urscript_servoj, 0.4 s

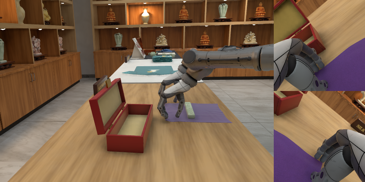R joints 77 32 -71 80 48 -73 70, 806 -54 827, 1 0 -100, 100 -3 1, 31, tips 15 27 134, 25 74 136, 7 74 135, -11 74 131. L joints 85 44 -79 63 -108 56 -138, 810 148 826, 0 0 -100, -100 3 0, 29, tips 15 -28 134, 25 -73 135, 6 -73 135, -11 -74 131. Torso joints 557. Base. Camera 868 1069 1165, 9 -96 -25, -100 -8 -3
servoj([1.3526, 0.5574, -1.2395, 1.3986, 0.8372, -1.2713, 1.2217]) # right
rq_move(179) # right
set_thumb([0.015, 0.027, 0.134]) # right
set_index([0.025, 0.074, 0.136]) # right
set_middle([0.007, 0.074, 0.135]) # right
set_ring([-0.011, 0.074, 0.131]) # right
servoj([1.4808, 0.7710, -1.3785, 1.1015, -1.8858, 0.9708, -2.4069]) # left
rq_move(185) # left
set_thumb([0.015, -0.028, 0.134]) # left
set_index([0.025, -0.073, 0.135]) # left
set_middle([0.006, -0.073, 0.135]) # left
set_ring([-0.011, -0.074, 0.131]) # left
set_torso([0.557])
set_base([0.000, 0.000, 0.0000])

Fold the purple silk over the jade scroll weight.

servoj([1.3341, 0.5486, -1.2485, 1.3875, 0.8200, -1.2525, 1.2277]) # right
rq_move(183) # right
set_thumb([0.014, 0.027, 0.134]) # right
set_middle([0.007, 0.073, 0.135]) # right
set_ring([-0.011, 0.073, 0.131]) # right
servoj([1.4634, 0.7608, -1.3845, 1.0934, -1.8978, 0.9519, -2.4007]) # left
rq_move(184) # left
set_thumb([0.014, -0.028, 0.134]) # left
set_index([0.025, -0.074, 0.135]) # left
set_base([0.000, 0.000, -0.0001])
